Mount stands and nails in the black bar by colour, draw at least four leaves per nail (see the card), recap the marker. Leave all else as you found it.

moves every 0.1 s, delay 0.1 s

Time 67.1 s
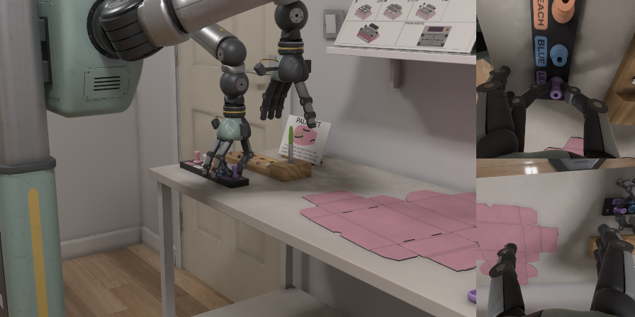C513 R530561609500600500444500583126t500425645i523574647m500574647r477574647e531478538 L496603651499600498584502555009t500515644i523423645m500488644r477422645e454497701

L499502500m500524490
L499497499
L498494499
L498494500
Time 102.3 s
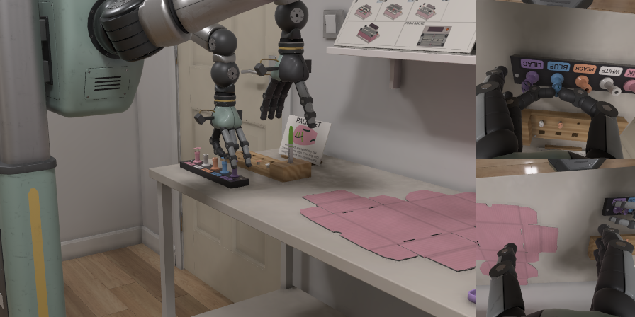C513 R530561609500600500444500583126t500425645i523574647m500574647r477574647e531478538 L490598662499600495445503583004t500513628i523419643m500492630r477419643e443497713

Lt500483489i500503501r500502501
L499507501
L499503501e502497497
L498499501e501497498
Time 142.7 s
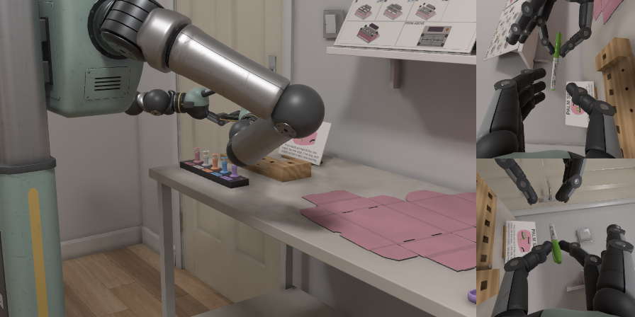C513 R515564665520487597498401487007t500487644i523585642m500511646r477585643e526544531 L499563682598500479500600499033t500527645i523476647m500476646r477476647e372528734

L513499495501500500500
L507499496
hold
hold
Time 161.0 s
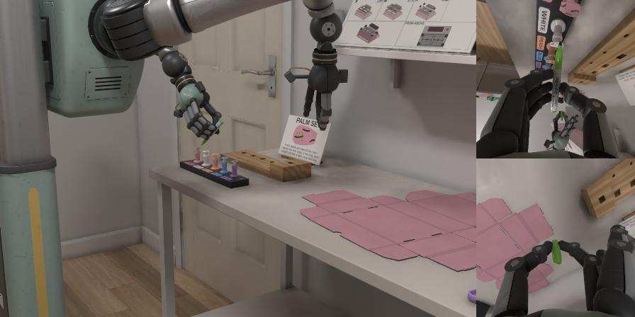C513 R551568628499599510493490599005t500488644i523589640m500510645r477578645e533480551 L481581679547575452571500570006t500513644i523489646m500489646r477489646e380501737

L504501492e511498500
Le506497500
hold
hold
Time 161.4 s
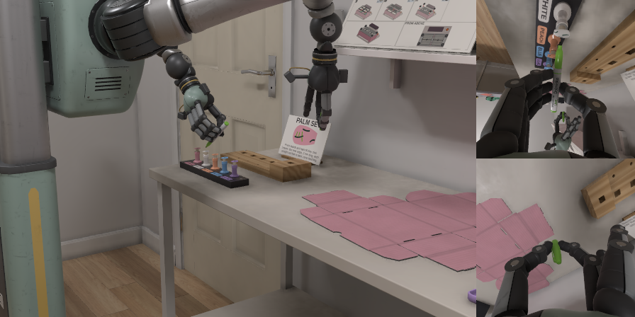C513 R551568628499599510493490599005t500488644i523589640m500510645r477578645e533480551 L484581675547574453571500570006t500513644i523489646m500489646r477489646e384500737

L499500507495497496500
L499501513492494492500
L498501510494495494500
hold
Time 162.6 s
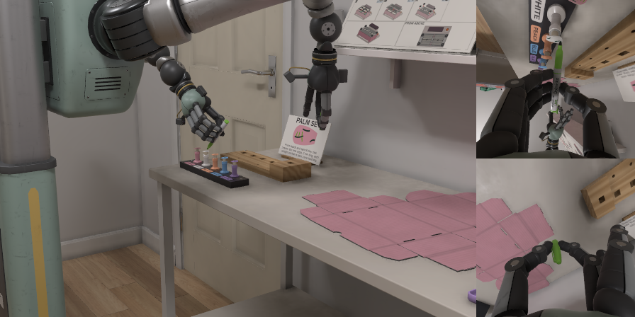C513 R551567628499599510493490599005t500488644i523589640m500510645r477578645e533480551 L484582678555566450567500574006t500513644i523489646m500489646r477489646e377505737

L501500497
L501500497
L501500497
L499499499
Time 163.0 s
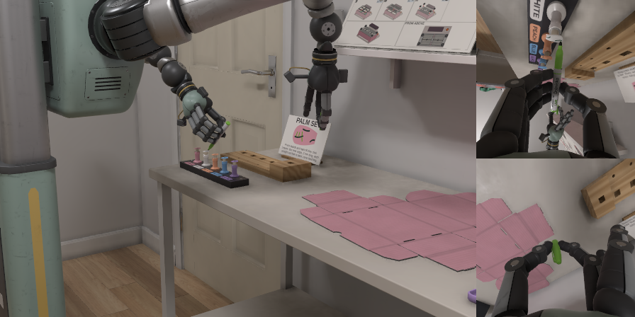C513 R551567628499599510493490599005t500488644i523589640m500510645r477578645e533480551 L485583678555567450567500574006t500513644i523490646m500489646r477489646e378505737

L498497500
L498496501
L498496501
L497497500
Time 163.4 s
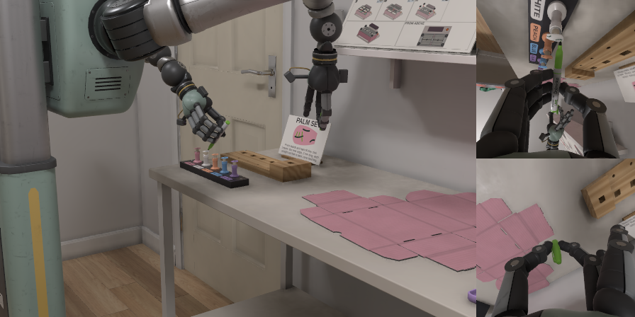C513 R551568628499599510493490599005t500488644i523589640m500510645r477578645e533480551 L485582678555567450567500574006t500513644i523489646m500489646r477489646e378505737

L496499499
L498501498
L500503498
L501502498
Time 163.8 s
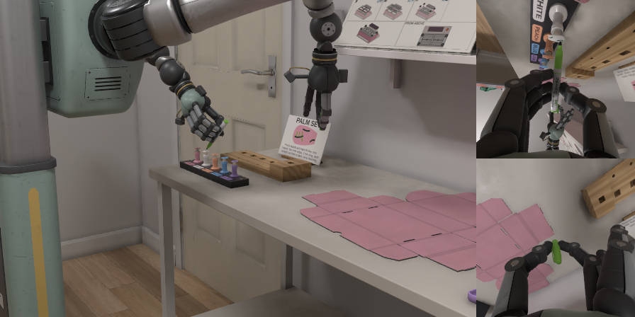C513 R551567628499599510493490599005t500488644i523589640m500510645r477578645e533480551 L483582678555566450567500574006t500513644i523489646m500489646r477489646e376505737

L501501497
L501500497
hold
L500498499
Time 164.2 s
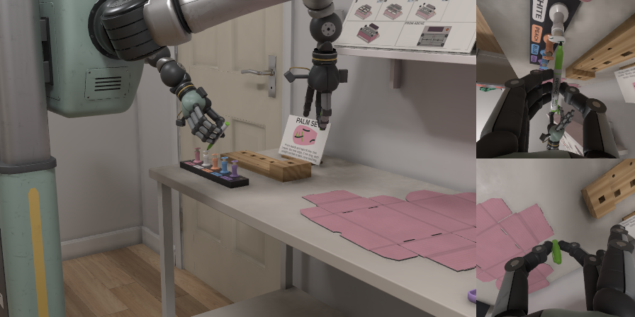C513 R551567628499599510493490599005t500488644i523589640m500510645r477578645e533480551 L484583677555567450567500574006t500513644i523490645m500489646r477489646e378505737

L499497500
L499496500
L498496500
L496497500
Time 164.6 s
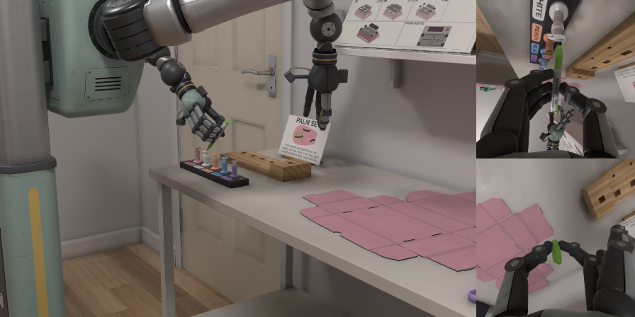C513 R551567628499599510493490599005t500488644i523589640m500510645r477578645e533480551 L484582677555567450567500574006t500513644i523489646m500489646r477489646e377505737

L495499499
L498502498
L501504497
Li500518492
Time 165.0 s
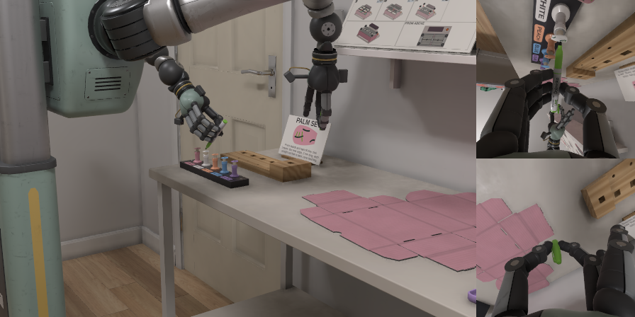C513 R551567628499599510493490599005t500488644i523589640m500510645r477578645e533480551 L483582677555566450567500574006t500513644i523489646m500489646r477489646e376505737

L502500498
L502500498
hold
L500499499
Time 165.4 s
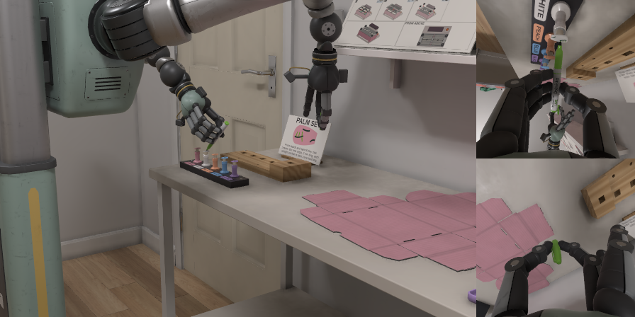C513 R551567628499599510493490599005t500488644i523589640m500510645r477578645e533480551 L484583676555567450567500574006t500513644i523489646m500489646r477489646e377505737

L498498500
L497496501
L497496501500499499500
L495496501498494497500
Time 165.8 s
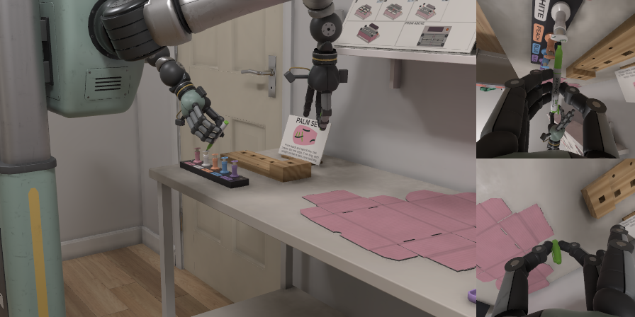C513 R551568628499599510493490599005t500488644i523589640m500510645r477578645e533480551 L483582677555567450567500574006t500513644i523489646m500489646r477490646e377505737

Rt500529483m500454462 L492497502496488495500
L491498503496486494500
L491498503496487494500
L494498501497492496500
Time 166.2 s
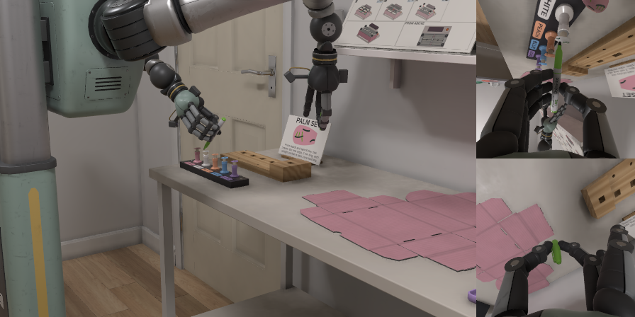C513 R551567628499599510493490599005t500488644i523589640m500510645r477578645e533480550 L481581678566561456556500583006t500513644i523489646m500489646r477490646e367508735

L498499499499497499500
hold
hold
L501500500
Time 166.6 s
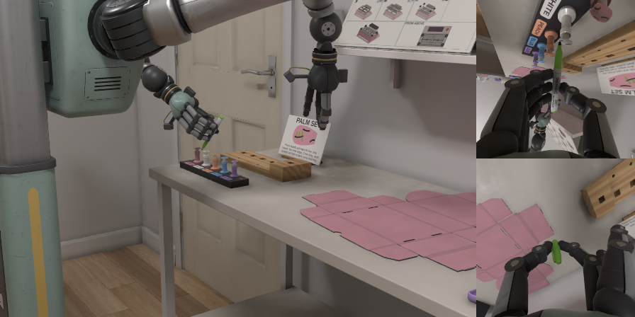C513 R551567628499599510493490599005t500488644i523589640m500510645r477578645e533480551 L480581679571558460549500587006t500513644i523489646m500489646r477490646e363510734

L502500500
L503502499
L503503498e509499502
L502502498e508497502
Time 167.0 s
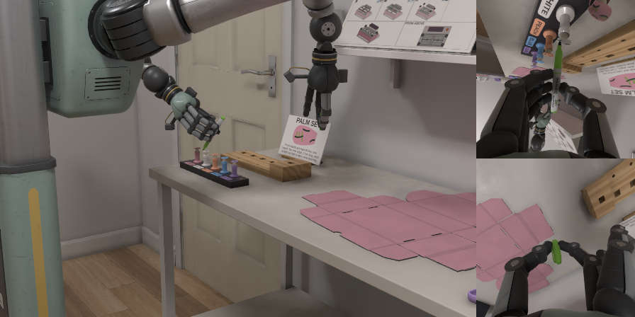C513 R551567628499599510493490599005t500488644i523589640m500510645r477578645e533480551 L481581679571558460549500587006t500513644i523489646m500489646r477490646e365510735

L501500498
L501499498
L502499498
L501499498
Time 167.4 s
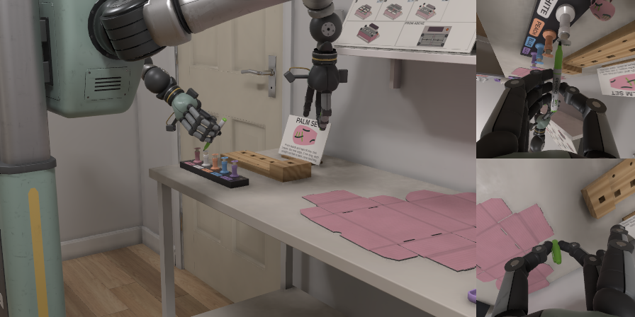C513 R551567628499599510493490599005t500488644i523589640m500510645r477578645e533480551 L482582679571558460549500587006t500513644i523489646m500489646r477489646e366509735

L499498499
L497497500
L497496500
L496498499
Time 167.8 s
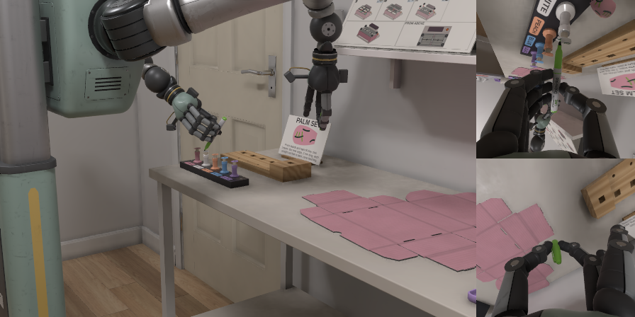C513 R551568628499599510493490599005t500488644i523589640m500510645r477578645e533480551 L482581679571558460549500587006t500513644i523489646m500489646r477490646e366509735

L496500499
L499502498
L502503497
L502502497
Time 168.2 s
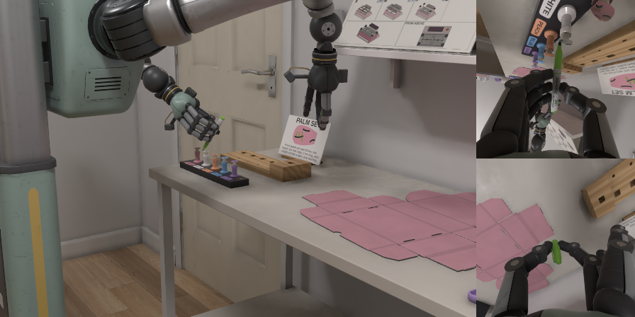C513 R551567628499599510493490599005t500488644i523589640m500510645r477578645e533480551 L481581678571558460549500587006t500513644i523489646m500489646r477490646e365509735

L501501498
L501500498
L502500498
L501499498
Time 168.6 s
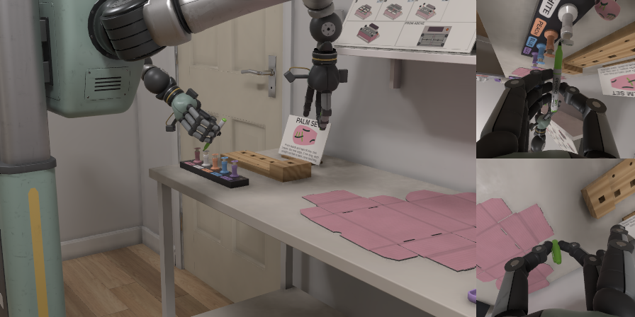C513 R551567628499599510493490599005t500488644i523589640m500510645r477578645e533480551 L481582678571558460549500587006t500513644i523489646m500489646r477489646e367509735

L499498500
L497497501
L497496500501501500500
L500496498503505503500
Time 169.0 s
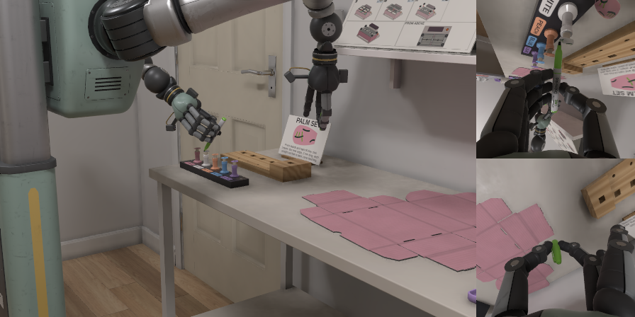C513 R551568628499599510493490599005t500488644i523589640m500510645r477578645e533480551 L481582678571558460549501587006t500513644i523489646m500489646r477490646e366509735

L504498496505510506500
L506499495506512508500
L506499495506512508500
L504499495506513508500
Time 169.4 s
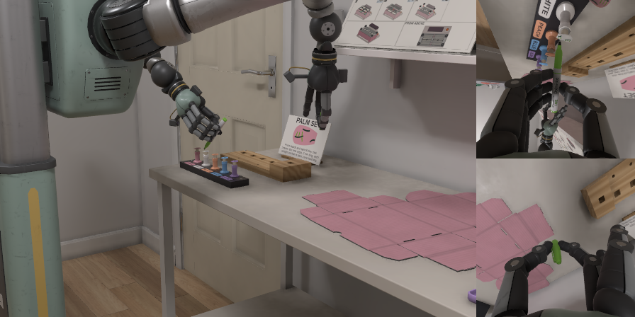C513 R551567628499599510493490599005t500488644i523589640m500510645r477578645e533480551 L482581677561566456559499580006t500513644i523489646m500489646r477490646e373506736

L503499496506512507500
R499499499 L502498497504507505500
L500499498501502502500
hold
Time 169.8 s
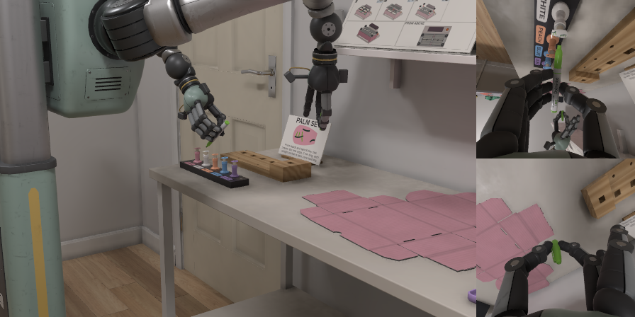C513 R551568628499599510493490599005t500488644i523589640m500510645r477578645e533480551 L484581675547574452571500570006t500513644i523489646m500489646r477490646e384501737

hold
L503498493
L508497486
L512498481e523497499
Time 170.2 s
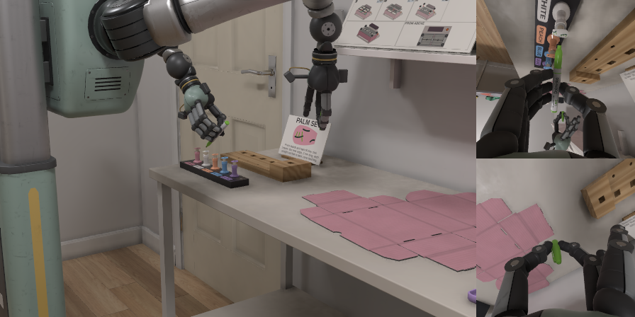C513 R551567628499599510493490599005t500488644i523589640m500510645r477578645e533480551 L484581674547574452571500570006t500513644i523489646m500489646r477490646e385501737

L513499480e524496499
L511500483
L507502487
L503501492
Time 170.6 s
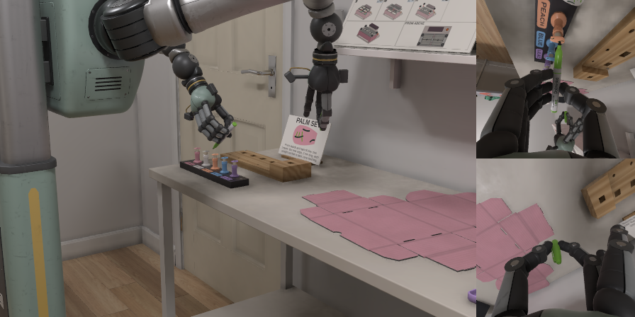C513 R551568628499599510493490599005t500488644i523589640m500510645r477578645e533480551 L489581667546575452571500570006t500513644i523489646m500489646r477490646e394500736

hold
hold
hold
L498500506494500495500
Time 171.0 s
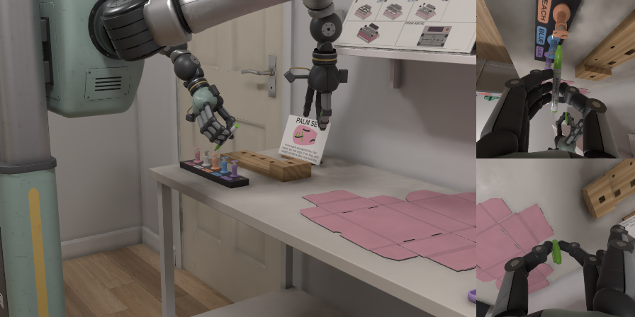C513 R551568628499599510493490599005t500488644i523589640m500510645r477578645e533480551 L490581665547574452571500570006t500513644i523489646m500489646r477490646e396500736

L497500512490500490500
L497500511493499492500
L498499504
hold
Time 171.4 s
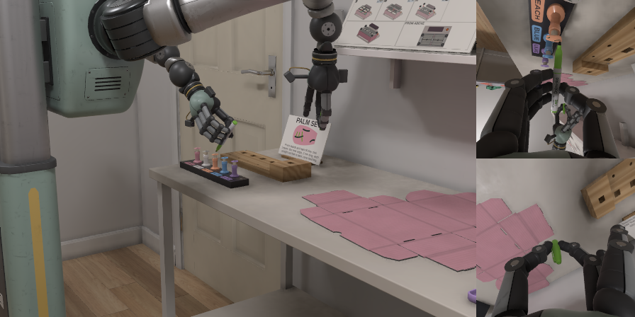C513 R551567628500599510493490599005t500488644i523589640m500510645r477578645e533480550 L490581668554565446571500571006t500513644i523489646m500489646r477490646e387505737

hold
hold
hold
L499500499
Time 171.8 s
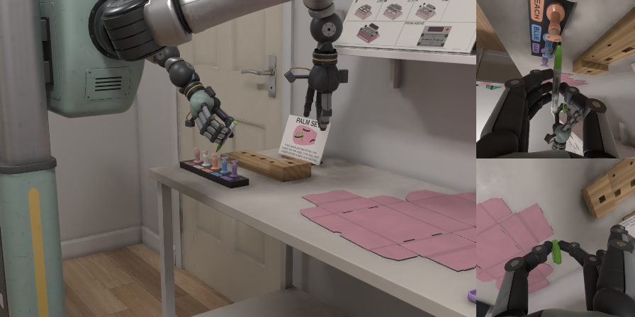C513 R551568628499599510493490599005t500488644i523589640m500510645r477578645e533480551 L490581668554565446571500571006t500513644i523489646m500489646r477490646e387505737

L500501499
L501503498
L502503497
L502502497
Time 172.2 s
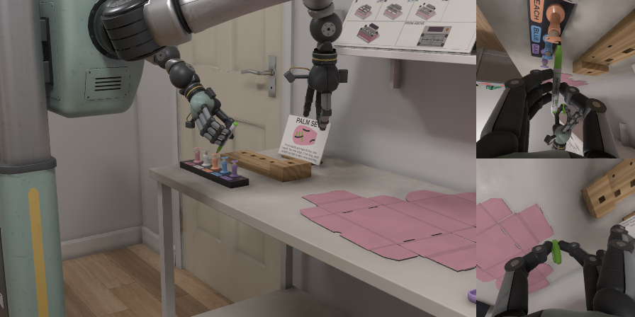C513 R551568628499599510493490599005t500488644i523589640m500510645r477578645e533480551 L490582668554565446571500571006t500513644i523489646m500489646r477490646e388506737

L501500497
L501500497
hold
L500499499
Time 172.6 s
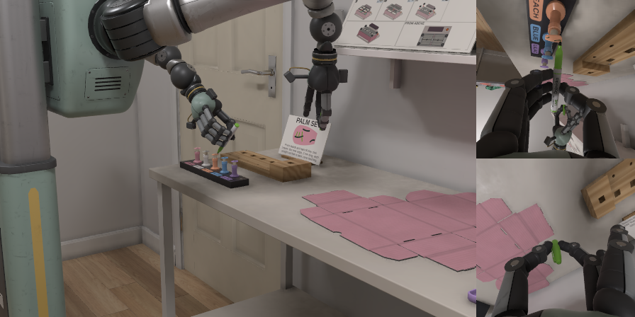C513 R551567628499599510493490599005t500488644i523589640m500510645r477578645e533480551 L491583667554565446571500571006t500513644i523489646m500489646r477489646e389506737

L498497500
L498496501
L498496501
L497497500
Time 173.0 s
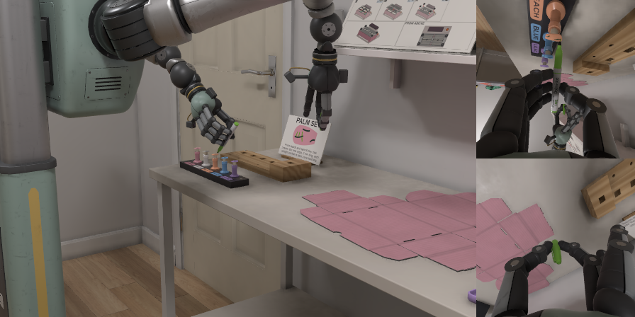C513 R551568628499599510493490599005t500488644i523589640m500510645r477578645e533480551 L491582668554565446571500571006t500513644i523489646m500489646r477490646e389506737

L496499500
L497502499
L500503497
L501502497
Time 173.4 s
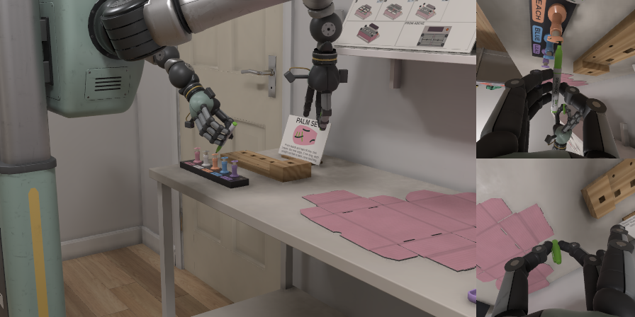C513 R551567628499599510493490599005t500488644i523589640m500510645r477578645e533480551 L490582667554565446571500571006t500513644i523489646m500489646r477490646e387506737

L501500497
L501500497
L501500497
L500499499
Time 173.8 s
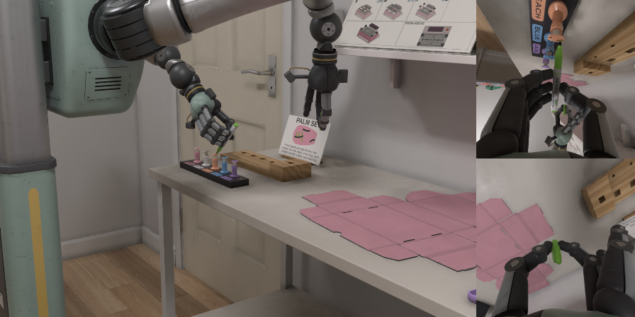C513 R551567628499599510493490599005t500488644i523589640m500510645r477578645e533480551 L491583667554565446571500571006t500513644i523489646m500489646r477489646e389506737

L499498500
L498497501
L497496501
L496497500
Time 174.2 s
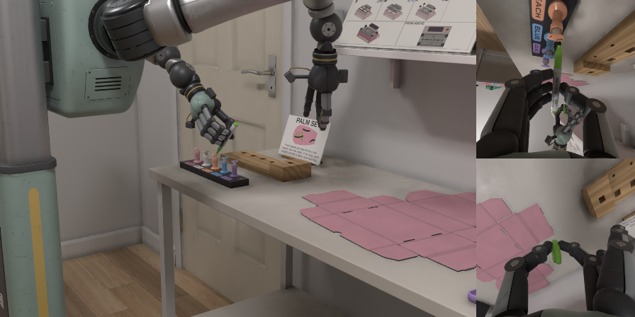C513 R551568628499599510493490599005t500488644i523589640m500510645r477578645e533480551 L490582667554565446571500571006t500513644i523489646m500489646r477490646e388506737

L496499499
L498501498
L501503497
hold
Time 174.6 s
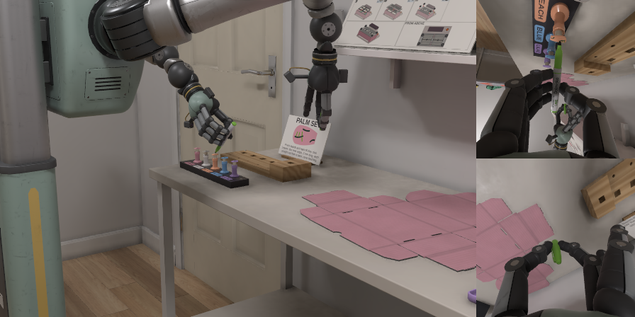C513 R551567628499599510493490599005t500488644i523589640m500510645r477578645e533480551 L490582667554565446571500571006t500513644i523489646m500489646r477490646e387506737

L501501498
L501500498
L501500498
L500499499
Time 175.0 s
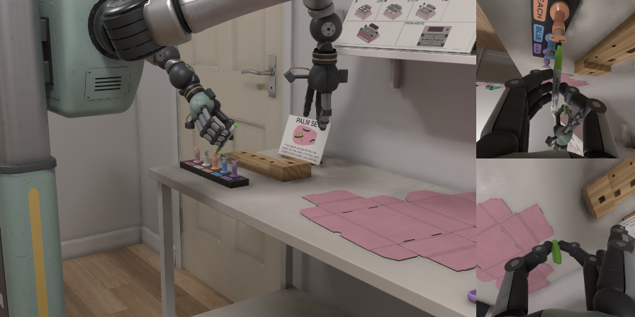C513 R551567628499599510493490599005t500488644i523589640m500510645r477578645e533480551 L490582666554565446571500571006t500513644i523489646m500489646r477490646e388506737

L498498500
L497496500
L497496501500499499500
L495496502498493497500e487501500
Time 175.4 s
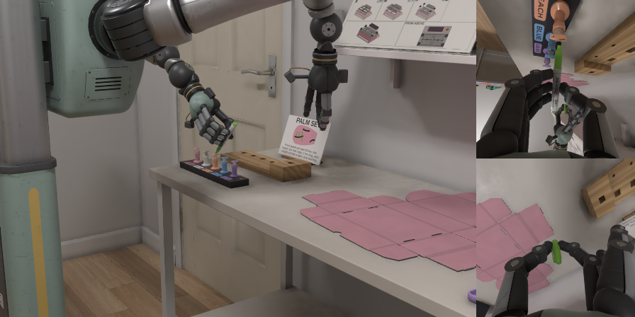C513 R551568628499599510493490599005t500488644i523589640m500510645r477578645e533480551 L490582666554565446571500571006t500513644i523489646m500489646r477490646e388506737

L493497503497486496500
L492498503496482495500
L492499503496483495500
L495499502498489497500
